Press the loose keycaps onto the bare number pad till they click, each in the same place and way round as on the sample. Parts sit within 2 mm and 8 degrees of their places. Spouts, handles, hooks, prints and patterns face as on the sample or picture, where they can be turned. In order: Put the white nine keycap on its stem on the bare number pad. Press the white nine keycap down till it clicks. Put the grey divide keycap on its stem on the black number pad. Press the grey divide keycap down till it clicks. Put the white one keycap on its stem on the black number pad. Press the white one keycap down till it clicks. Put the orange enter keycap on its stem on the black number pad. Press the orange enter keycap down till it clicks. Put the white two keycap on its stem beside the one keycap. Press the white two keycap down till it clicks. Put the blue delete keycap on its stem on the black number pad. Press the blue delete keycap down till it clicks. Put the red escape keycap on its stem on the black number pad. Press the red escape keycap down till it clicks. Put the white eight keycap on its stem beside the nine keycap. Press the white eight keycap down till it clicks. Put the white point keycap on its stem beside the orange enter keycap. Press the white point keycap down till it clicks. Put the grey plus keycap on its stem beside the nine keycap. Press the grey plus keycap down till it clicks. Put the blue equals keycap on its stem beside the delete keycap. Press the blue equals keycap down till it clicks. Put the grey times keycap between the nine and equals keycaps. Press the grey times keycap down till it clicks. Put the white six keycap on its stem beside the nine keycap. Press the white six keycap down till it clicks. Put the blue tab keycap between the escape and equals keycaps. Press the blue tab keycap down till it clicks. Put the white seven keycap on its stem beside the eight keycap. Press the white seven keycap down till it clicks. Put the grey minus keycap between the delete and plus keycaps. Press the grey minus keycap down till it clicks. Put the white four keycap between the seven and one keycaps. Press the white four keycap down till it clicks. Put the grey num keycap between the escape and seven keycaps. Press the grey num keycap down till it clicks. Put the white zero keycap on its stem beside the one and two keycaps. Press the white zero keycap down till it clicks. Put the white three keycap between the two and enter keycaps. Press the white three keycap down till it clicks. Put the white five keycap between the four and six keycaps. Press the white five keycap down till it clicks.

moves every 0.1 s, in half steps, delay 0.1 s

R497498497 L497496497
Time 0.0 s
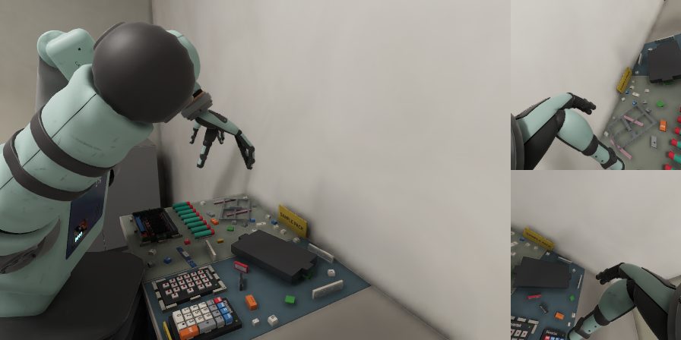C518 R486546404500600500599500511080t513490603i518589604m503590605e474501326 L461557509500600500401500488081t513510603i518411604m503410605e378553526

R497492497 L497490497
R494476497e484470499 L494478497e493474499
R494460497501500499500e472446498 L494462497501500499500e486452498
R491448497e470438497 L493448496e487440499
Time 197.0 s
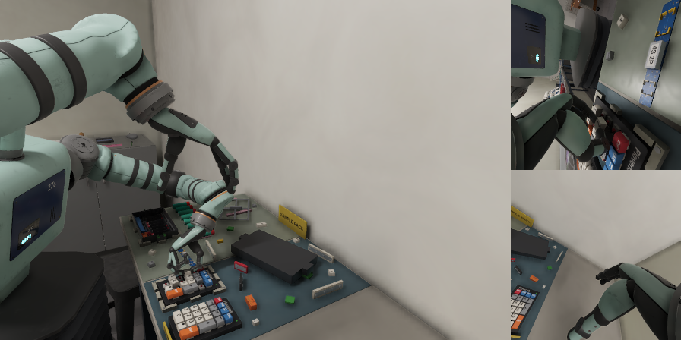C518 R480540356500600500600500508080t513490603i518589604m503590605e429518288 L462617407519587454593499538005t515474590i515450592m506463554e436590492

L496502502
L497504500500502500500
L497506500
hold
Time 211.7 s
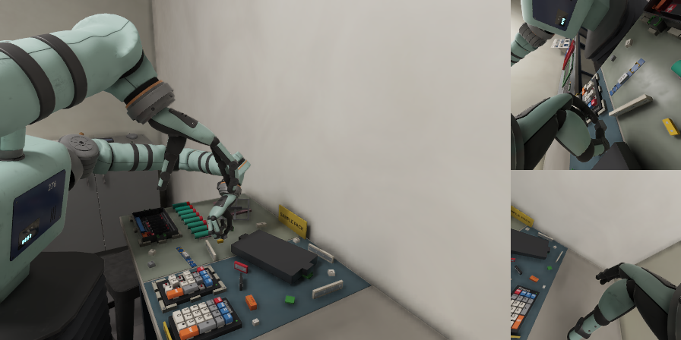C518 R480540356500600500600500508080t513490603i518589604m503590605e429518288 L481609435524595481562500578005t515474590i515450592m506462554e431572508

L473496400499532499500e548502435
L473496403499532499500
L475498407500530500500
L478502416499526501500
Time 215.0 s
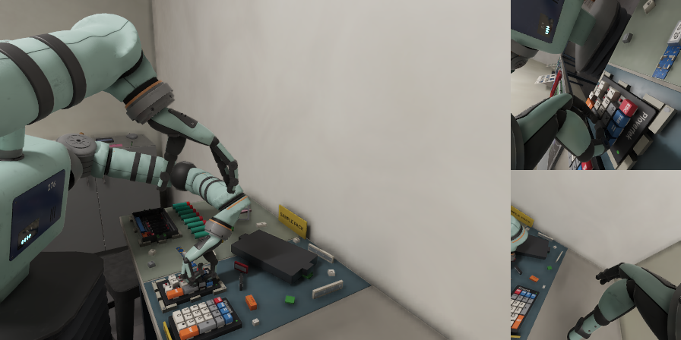C518 R480540356500600500600500508080t513490603i518589604m503590605e429518288 L472618400514596474588500547005t515474591i515450592m506462554e447578479

L499492501t500502500i500497500
L499488501503500500500t500503500i500497501
L503488503509500503500t499506500i499493500m500501503
L507492504517500505500t499506501i499493500m500500505
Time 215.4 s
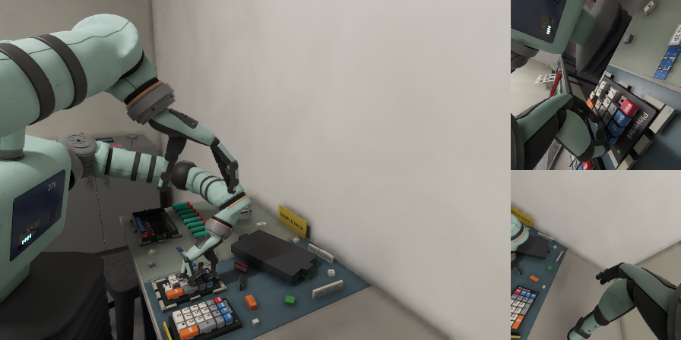C518 R480540356500600500600500508080t513490603i518589604m503590605e429518288 L472617400513596476588499548009t515477590i515447592m506462554e448576478

L510496507529500510500t499504500m500500505
L513496507537498513500t500501500m499500505
L514496505539498512500
L513496507536500512500
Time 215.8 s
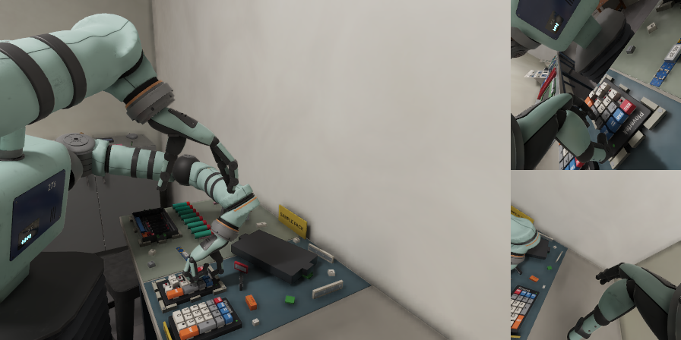C518 R480540356500600500600500508080t513490603i518589604m503590605e429518288 L475617402505600499588496548016t514481591i514441592m505463561e452568467

L507498507526500508500m500500501
L502502504513500504500
L500510503506500500500
L499516501
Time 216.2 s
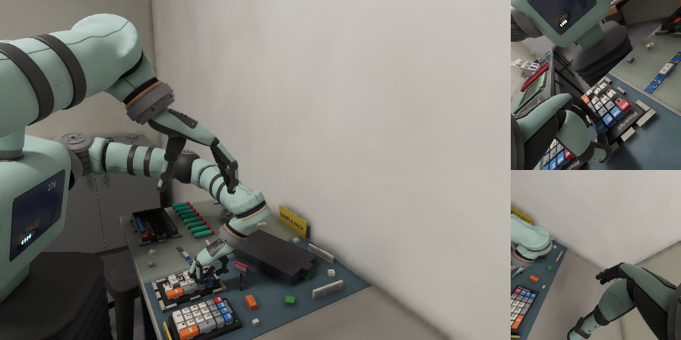C518 R480540356500600500600500508080t513490603i518589604m503590605e429518288 L477617403499599515588493547016t514481591i514441592m505463562e453565460

L497518503
L502524504501500499500i499498502
L503524506
L504524507501500496500i498496505
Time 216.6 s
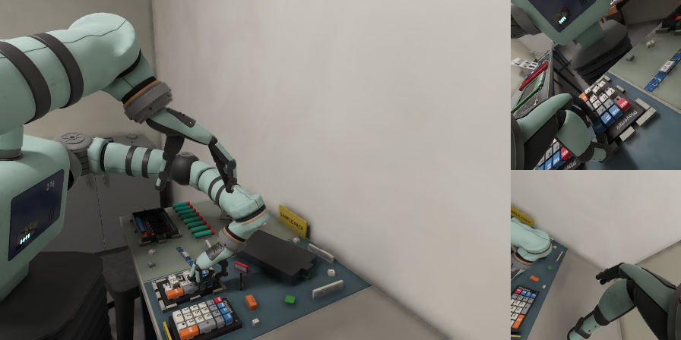C518 R480540356500600500600500508080t513490603i518589604m503590605e429518288 L477619403500599516588493547015t514481591i515443588m505463562e453566459

hold
Li498495507
Li498495508
Li497494509
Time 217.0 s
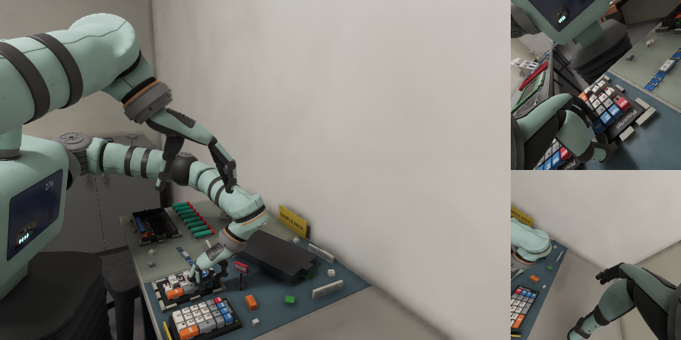C518 R480540356500600500600500508080t513490603i518589604m503590605e429519288 L477619403500599515588493547015t514481591i515442587m505463562e452567459

L503520506i497493509
L503508506i497493509
L503494506i497492509
L502470504i497492507
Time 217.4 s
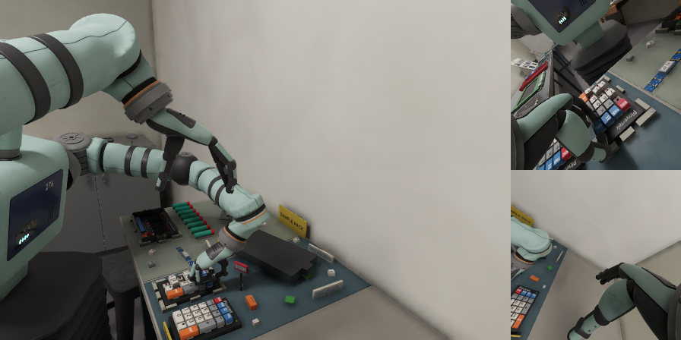C518 R480540356500600500600500508080t513490603i518589604m503590605e429519288 L477618403500599515588493547016t514481591i514442591m505463562e453566459

L496450507501498499500
L484446517499490499500i500500498
L471456533497480497500i501505495
L458468556496468499500e480484602
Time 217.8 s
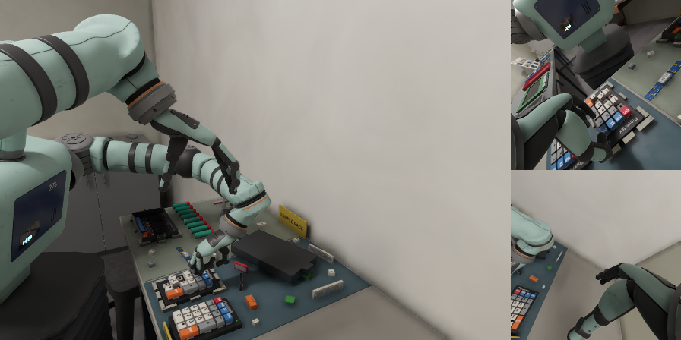C518 R481540356500600500600500508080t513490603i518589604m503590605e429518288 L476610405500599516587492549019t514481591i512435597m505463562e453561464

L446476575492456500500i501503497
L440478587492450500500
L437478590492450500500
L435478587493450499500
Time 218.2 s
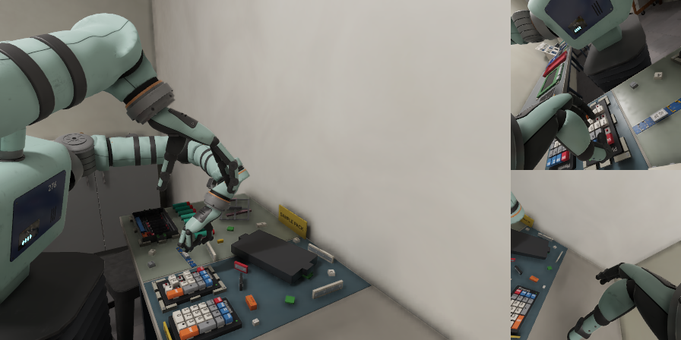C518 R480540356500600500600500508080t513490603i518589604m503590605e429519288 L466604420498599511567493574017t514481591i514440592m505463562e445558491

L435476587491448497500
L435476587491448497500
L437478584494450497500
L445480572494456497500
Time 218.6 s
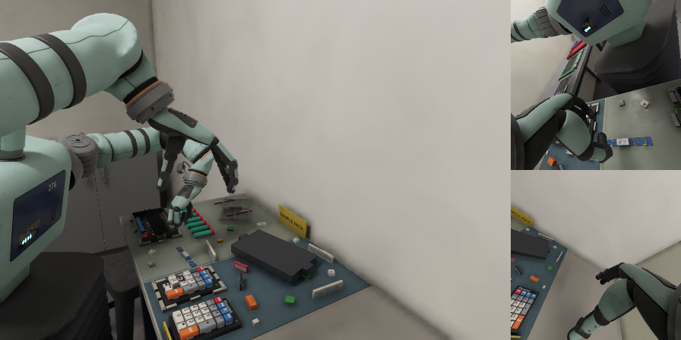C518 R480540356500600500600500508080t513490603i518589604m503590605e429519288 L450599441499600503529498596017t514481591i514440592m505463562e414551523

L455484559496466499500
L473490538499478499500
L486494517500490500500
hold
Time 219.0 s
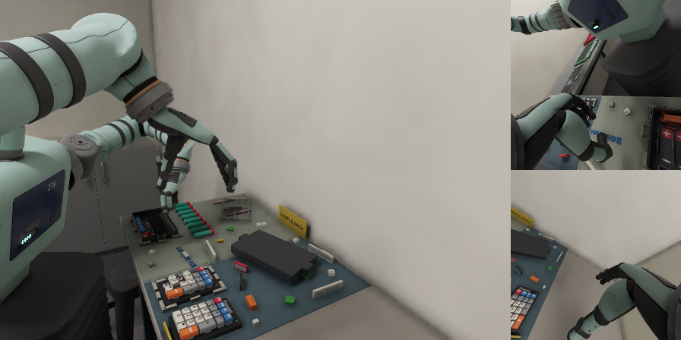C518 R480540357500600500600500508080t513490603i518589604m503590605e429519288 L442596452501600500508500600017t514481591i514440592m505463562e398545528

hold
L499498499500498500500
hold
L497496500500500500500
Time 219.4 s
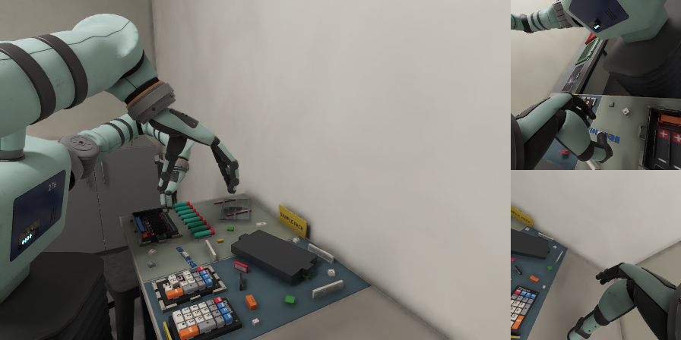C518 R480540356500600500600500508080t513490603i518589604m503590605e429519288 L442596452500600500506500600017t514481591i514440592m505463562e396544528

hold
R499496499
R496484499e500490500 L497484500e503500500
R493464499501500499500e496474502 L496466499501500499500e499496501
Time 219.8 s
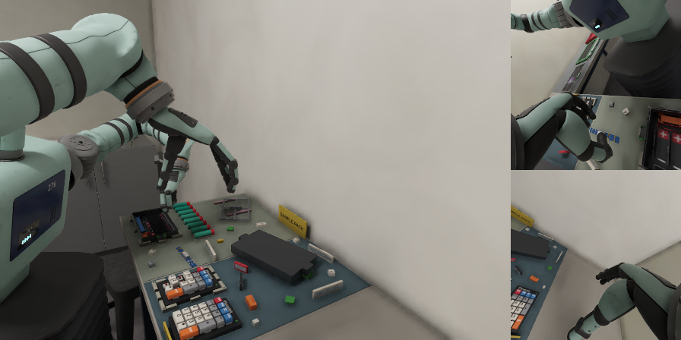C518 R480540356500600500600500508080t513490603i518589604m503590605e429518288 L442596453500600500506500600017t514481591i514440592m505463562e396544529

R490452499e494462503 L494456500e500496500
R493458499e496460504 L496458499e501498499
R501470499e496464504 L500468500e503502497
R507488498e502482504 L503486500499500501500e506514497
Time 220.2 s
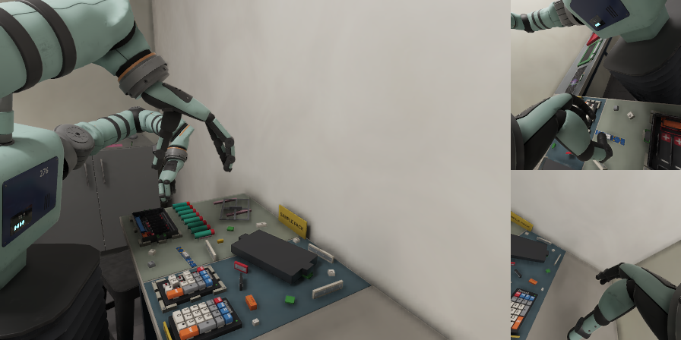C518 R479531356501600500600499508080t513490603i518589604m503590605e427511289 L441587453501600500506500600017t514481591i514440592m505463562e395543529

R506500500499500501500 Le504518498
hold
hold
R496496499
